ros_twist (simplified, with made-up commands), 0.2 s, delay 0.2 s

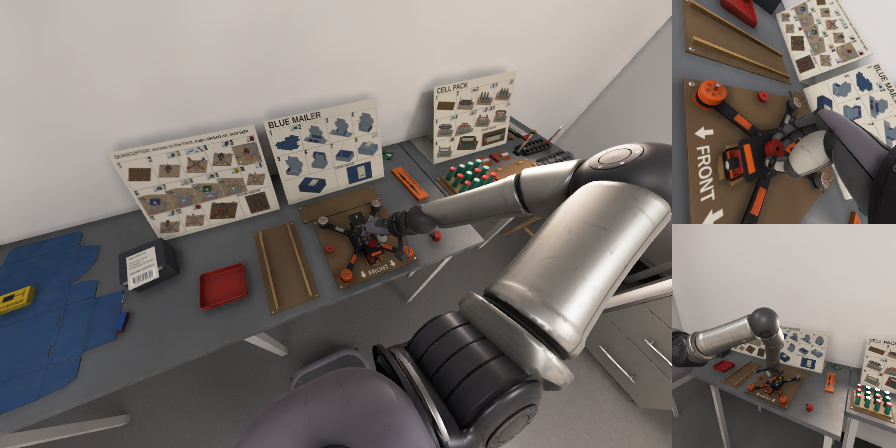R 396 -260 76, 1 0 -100, 81 58 1, 18, tips 11 21 105, 20 52 105, 4 51 105, -8 35 47. Base. Head -22 55. Camera 117 -31 666, 53 -21 -82, -38 -93 0

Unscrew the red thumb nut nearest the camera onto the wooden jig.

twist: {linear: {x: -0.002, y: -0.002, z: -0.001}, angular: {x: 0.01, y: -0.01, z: 2.22}}
gripper: {position: 0.003}
thumb: {thumb_x: 0.000, thumb_y: 0.000, thumb_z: 0.000}
index: {index_x: 0.000, index_y: 0.000, index_z: 0.000}
middle: {middle_x: 0.000, middle_y: 0.000, middle_z: 0.000}
ring: {ring_x: 0.000, ring_y: 0.000, ring_z: 0.000}
cmd_vel: {linear: {x: 0.000, y: 0.000}, angular: {z: 0.00}}
head: {pan: 0.00, tilt: 0.00}
